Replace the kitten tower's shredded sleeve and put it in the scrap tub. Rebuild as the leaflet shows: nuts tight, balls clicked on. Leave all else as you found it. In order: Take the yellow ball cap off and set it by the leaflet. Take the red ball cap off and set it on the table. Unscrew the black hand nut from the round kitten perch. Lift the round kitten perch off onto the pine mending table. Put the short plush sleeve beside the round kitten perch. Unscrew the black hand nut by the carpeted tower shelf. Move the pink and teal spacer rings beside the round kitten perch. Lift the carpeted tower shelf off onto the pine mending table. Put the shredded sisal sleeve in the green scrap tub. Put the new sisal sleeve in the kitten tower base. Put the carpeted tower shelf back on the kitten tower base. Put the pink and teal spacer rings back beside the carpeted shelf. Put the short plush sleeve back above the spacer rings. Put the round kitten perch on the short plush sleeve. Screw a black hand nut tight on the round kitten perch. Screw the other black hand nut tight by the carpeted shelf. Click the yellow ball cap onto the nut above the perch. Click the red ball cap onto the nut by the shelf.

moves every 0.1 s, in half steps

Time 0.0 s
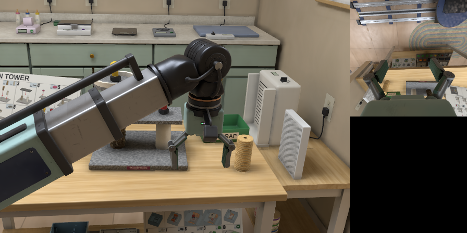C523 R517601419500600500400500490096e496554411

hold
R500494500
R500480500e500480500
R500462500e500462500
R500448500e500448500
R500446500e500446500
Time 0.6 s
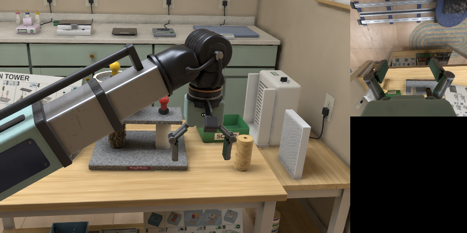C523 R517596419500600500400500490096e496549411

R500452500e500452500
R500468500e499466498
hold
R500496500
hold
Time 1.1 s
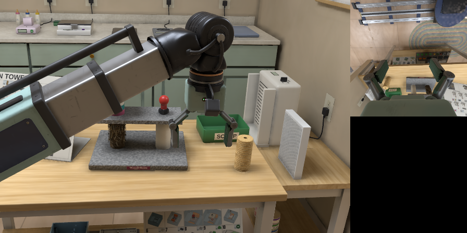C523 R517589419500600500400500490096e496542411

hold
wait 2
B500497500
B500486500
B500470500
B500455500
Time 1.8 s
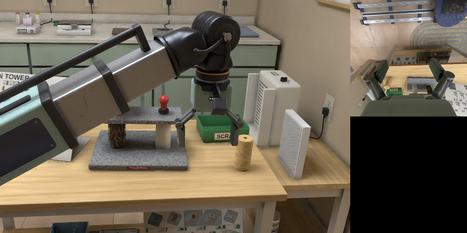C523 R523589420500600500400500490096e502542411

B500447500
B501445499
B501450499
B500460500
B500475500
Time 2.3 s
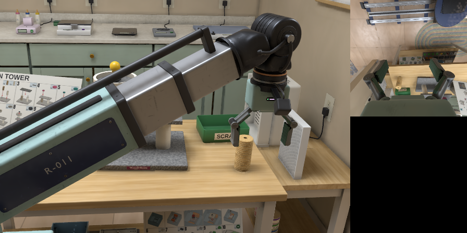C523 R550589422500600500400500490096e528542414

hold
hold
hold
hold
hold
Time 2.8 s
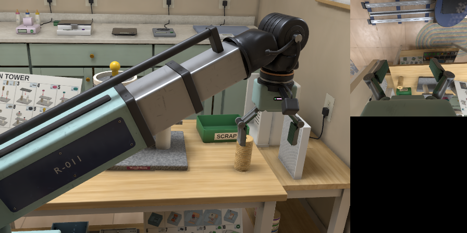C523 R552589423500600500400500490096e530542414

hold
R490498524500500500462
R477496550
R461494584
R451492605
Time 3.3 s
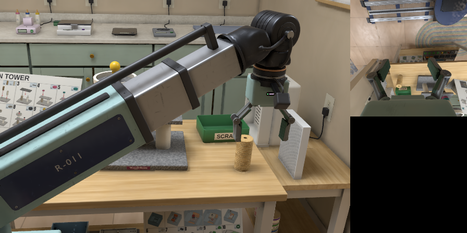C523 R548588430500600500400500490080e527541420

R444492618
R438490621500502500500
R436490622
R434490620
R430492619502502501500
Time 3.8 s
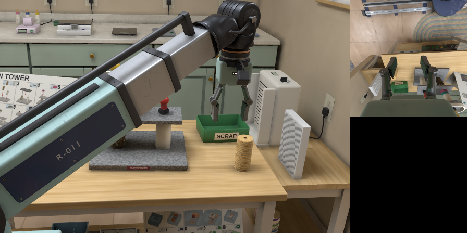C523 R535586457501600499400500491058e516540443

R427492616
R424490615
R424490615
R421490611500502500500
R419492610
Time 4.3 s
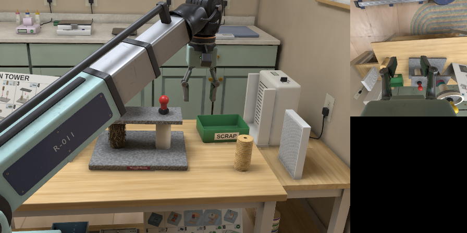C523 R518584482500600499400500492058e503537466

R416492609
R416490607502502501500
R413490605
R411490604
R411492604501502502500
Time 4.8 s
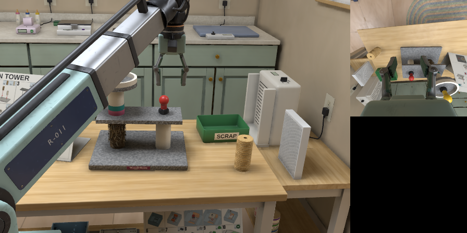C523 R499582506501600500400500494058e487535487

R411492604
R411492604
R411490604502502499500
R411490604
R411490604
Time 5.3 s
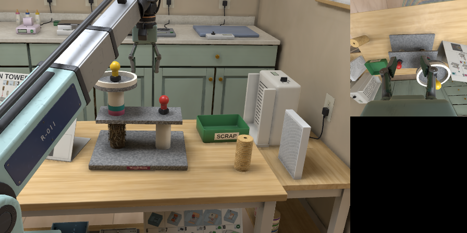C523 R479580530501600500400501495058e470533508

R411490606501502502500
R411490606
R413492603
R417492598
R431494580
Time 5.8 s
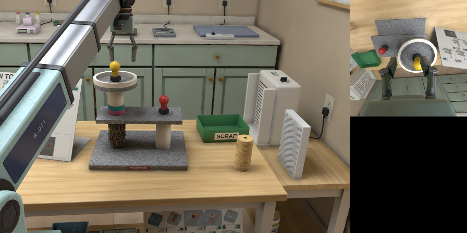C523 R459578553500600500400500496058e454530530

R448494558
R472496533
R487498514
hold
hold
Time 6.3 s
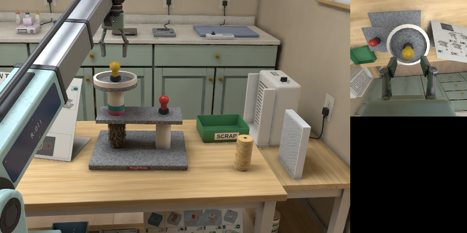C523 R452578561500600500400500496058e448529538

R502518499
R504536499
R503550497
R501552498
R499548498
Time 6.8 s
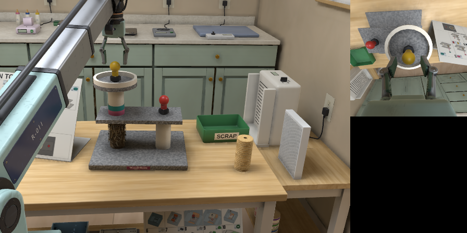C523 R452585560500600500400500496058e448536537

R500540500
R501526502
hold
hold
R500500500500500500460
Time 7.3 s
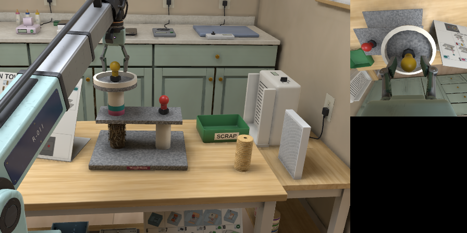C523 R452590561500600500400500496058e448541537

R500500500500500500460
R500500500500500500460
R499500498500500500460
R499500498500500500490
R499500498500500500490
R500500500500500500490
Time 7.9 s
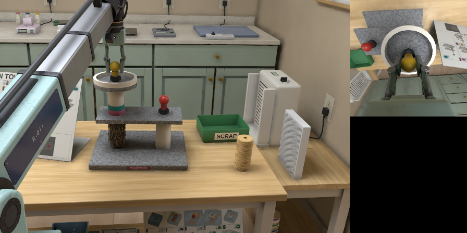C523 R452590561500600500400500496033e448541537

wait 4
R499480498
R499460498
R495440495
R483442490
R459460478
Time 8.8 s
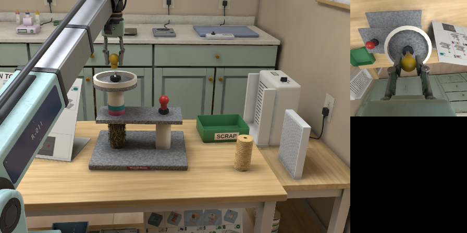C523 R451582560500600500400500496033e448534537

R433484461
R413516450
R403538444
R403554444
R406566445
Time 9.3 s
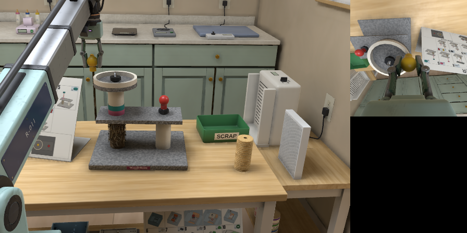C523 R433585549500600500400500496033e431537526

R413580450
R421590454
R430600459
R438606463
R443610468
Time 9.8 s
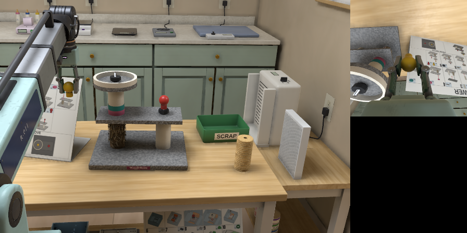C523 R416606539500600500400500496033e416555515

R448612471500502500500
R451614472
R453616472
R453616472
R453616472
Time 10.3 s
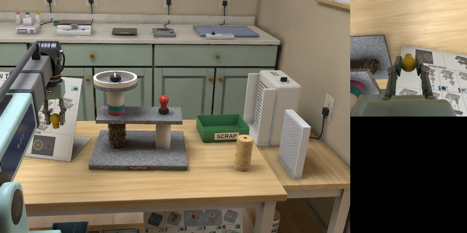C523 R405631533500600500400500497033e407577508

R453616472
R455614473
R462610477
R472602483
R485584490
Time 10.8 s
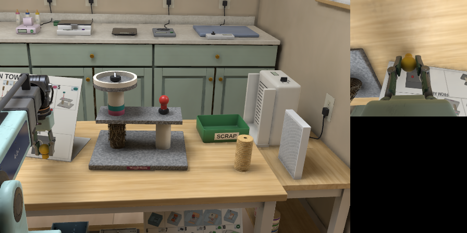C523 R396657527501600500400501497033e399599503

R495562495
R498536499
hold
hold
hold
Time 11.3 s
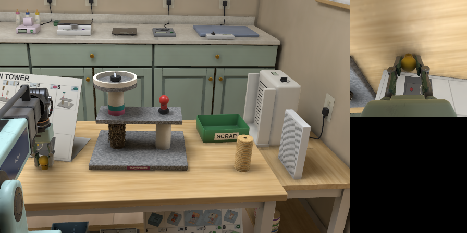C523 R395665527500600500400500497033e398606502

R500502500500500500525
hold
hold
hold
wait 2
R500486500
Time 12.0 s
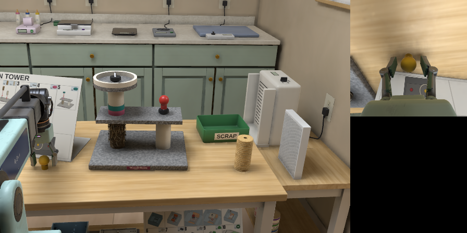C523 R395665527500600500400500497058e398606502

R500462500
R508434500
R522414498
R548410495
R579416492
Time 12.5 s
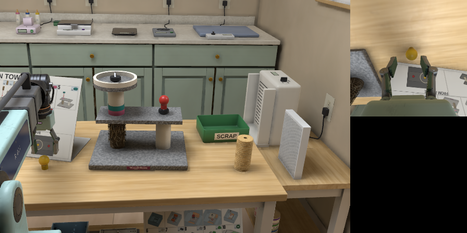C523 R398651527500600500400500497058e401594502

R603424490
R615430489
R618434486
R618436486
R619436487
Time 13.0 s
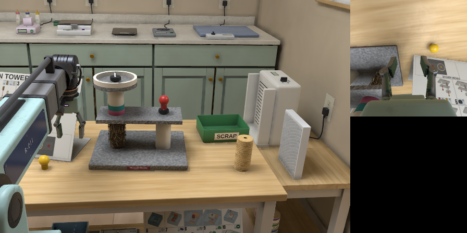C523 R423635524500600500400500497058e422581499

R617436488
R618436490
R618436492
R620438500
R621440510
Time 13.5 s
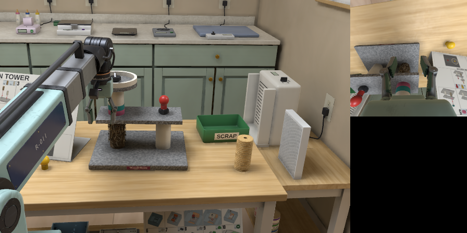C523 R449621522500600500400500497058e445568498

R619446525
R617450540
R611456556
R605464572
R597472587
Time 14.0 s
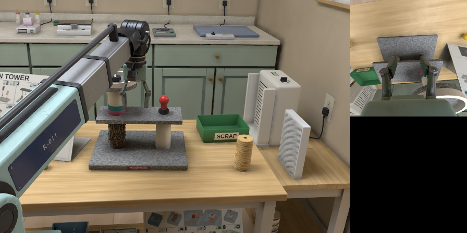C523 R475610531500600500400500497058e467559509

R588480600
R576490609
R567496614
R554502603
R540502582
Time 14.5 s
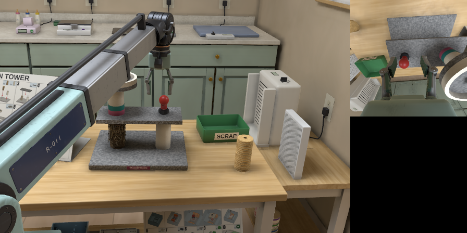C523 R492607555500600500400500497058e483556532

R523502554
hold
R502500508
hold
hold
hold
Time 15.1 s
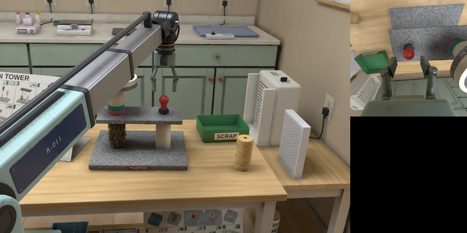C523 R495608562500600500400500497058e486556539

hold
R498500501
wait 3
R500518500
R500536500
R500552500
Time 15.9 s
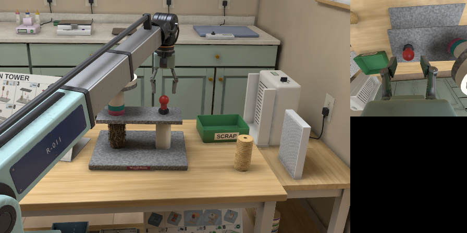C523 R495610562500600500400500497058e486558539

R500552500
R500548500
R500540500
R500526500
R500514500
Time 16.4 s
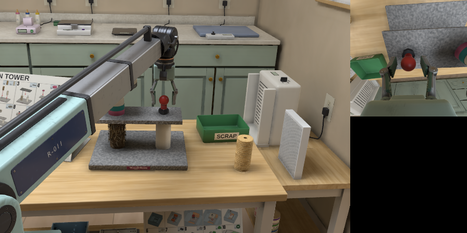C523 R495620562500600500400500497058e486567539

hold
hold
R500500500500500500460
R500498500500500500460
R500498500500500500460
hold
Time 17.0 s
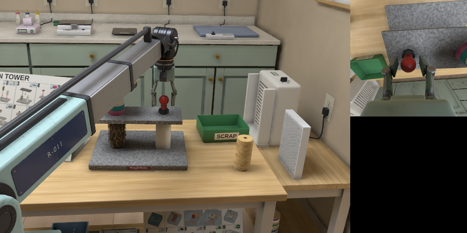C523 R495620562500600500400500497043e486567539

R500500500500500500460
R500502500500500500490
R500502500500500500490
R500502500500500500490
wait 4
R500482500
R500462500
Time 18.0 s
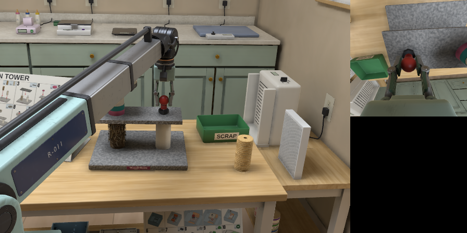C523 R495619562500600500400500497033e486567539

R505440496
R514442492
R538462481
R561486466
R583516456
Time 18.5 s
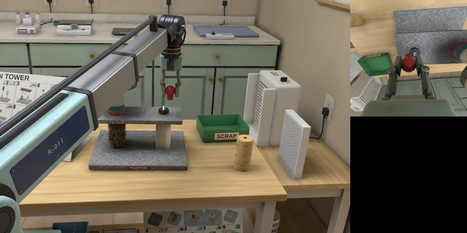C523 R502610558500600500400500497033e491558536

R594540451
R594560451
R589574454
R580584459
R573594463
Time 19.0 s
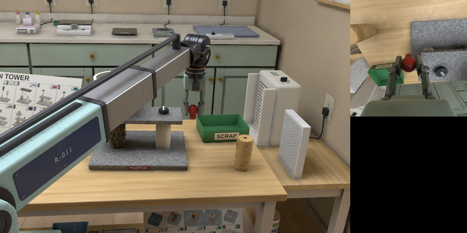C523 R522625548500600500400500497033e508570527

R562602468
R551610473
R542614478
R536614482
R525608487
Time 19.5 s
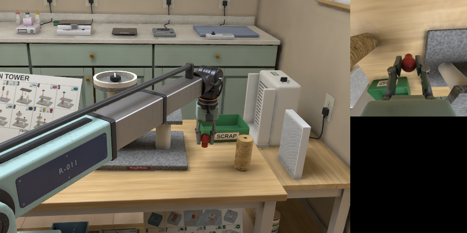C523 R533650542500600500400500497033e518591522

R516598491
R509580493
R503560497
R502534499
R500514500
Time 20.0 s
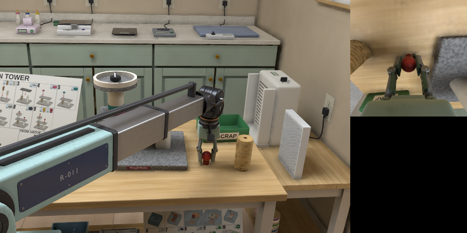C523 R534665541500600500400500497033e520606521

hold
hold
R500500500500500500525
hold
hold
hold
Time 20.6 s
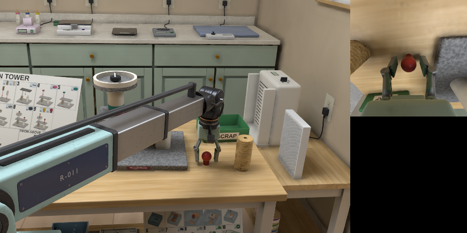C523 R534665541500600500400500497058e520606521

hold
hold
R500488500
R500464500
R498434501500500500495
R494410502
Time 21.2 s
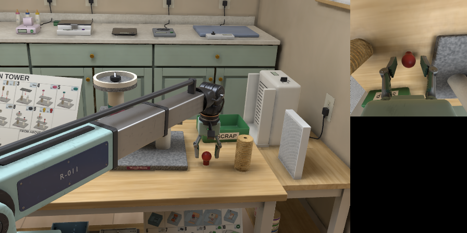C523 R534660541500600500400500497058e520602521

R485392504500512500500
R471382506500528500500
R459378509500546500500
R453376511501556502500
R447378513501562502500
